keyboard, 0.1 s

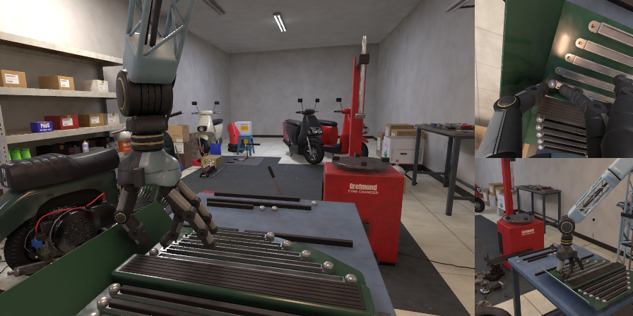R -170 254 526, -1 100 0, 100 1 -1, 20, tips 0 -23 176, 30 112 166, 0 20 178, -30 112 166. Camera 1142, 0 18 98, 100 2 0

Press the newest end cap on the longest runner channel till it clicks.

> d6 index 0 2 -2 ring 0 2 -2
